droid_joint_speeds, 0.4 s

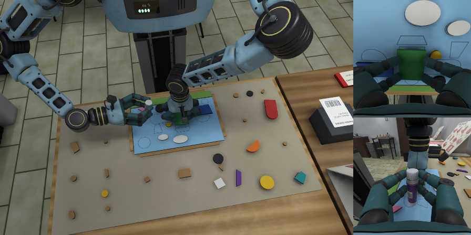R joints -2 60 -42 109 136 -57 -23, 264 -89 112, -17 97 -17, 99 17 0, 16, tips 19 -16 131, 19 17 130, -19 17 131, -19 -16 130. L joints 93 4 -134 115 -109 50 27, 266 22 18, 0 1 -100, -1 -100 -1, 36, tips 19 25 109, 19 -27 112, -19 -27 112, -19 25 109. Torso joints 745. Base. Camera 723 -53 805, -50 7 -86, 17 99 -2

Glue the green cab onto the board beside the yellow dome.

[0.00, -0.01, 0.00, -0.01, 0.00, 0.00, -0.01, 0.99, 0.000, 0.000, 0.000, 0.000, 0.000, 0.000, 0.000, 0.000, 0.000, 0.000, 0.000, 0.000, -0.20, 0.08, 0.05, -0.09, -0.13, 0.11, -0.06, 0.81, 0.000, 0.000, 0.000, 0.000, 0.000, 0.000, 0.000, 0.000, 0.000, 0.000, 0.000, 0.000, 0.004, 0.000, 0.000, 0.000]
